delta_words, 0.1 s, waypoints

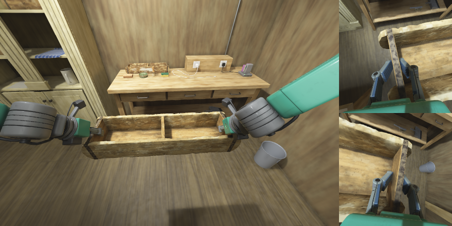R 231 366 342, 10 81 58, 99 -15 4, 16. L -283 366 316, 11 83 55, 99 -16 4, 16. Base. Head -3 39. Camera 709, 0 64 77, 100 0 0

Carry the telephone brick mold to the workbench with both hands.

R up 2 near 3 ccw 1 tipright 1 close 16 L up 4 near 2 tipaway 1 ccw 1 tipright 1 close 16 B516500500 E501501
